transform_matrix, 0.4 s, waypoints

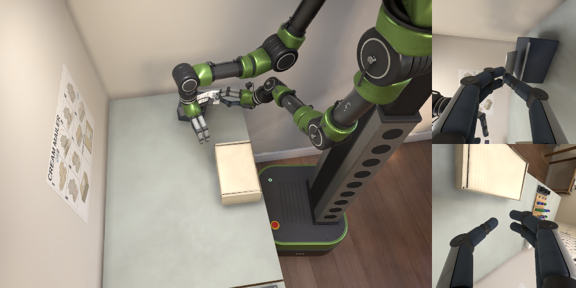R 504 61 183, -30 61 -73, -33 65 68, 19, tips 0 -19 146, 12 18 147, -12 17 146. L 438 -178 128, 98 -16 -7, -7 1 -100, 0, tips 0 6 146, 12 -6 147, -12 -7 146. Base. Camera 441 736 1180, 1 -55 -84, -100 0 -1
right matrix: -0.893 -0.332 -0.303 0.504 -0.449 0.653 0.610 0.061 -0.005 0.681 -0.732 0.183; gripper: 0.019; thumb: 0.000 -0.019 0.146; index: 0.012 0.018 0.147; middle: -0.012 0.017 0.146
left matrix: -0.162 -0.070 0.984 0.438 -0.987 0.008 -0.162 -0.178 0.004 -0.997 -0.071 0.128; gripper: 0.000; thumb: 0.000 0.006 0.146; index: 0.012 -0.006 0.147; middle: -0.012 -0.007 0.146
base: 0.000 0.000 0.000

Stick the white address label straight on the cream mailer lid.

right matrix: -0.893 -0.331 -0.303 0.505 -0.449 0.653 0.610 0.060 -0.004 0.681 -0.732 0.182; gripper: 0.020; middle: -0.012 0.018 0.146
left matrix: -0.161 -0.079 0.984 0.389 -0.987 0.011 -0.161 -0.098 0.001 -0.997 -0.079 0.148; thumb: 0.000 -0.008 0.138; index: 0.012 0.004 0.143; middle: -0.012 0.002 0.142
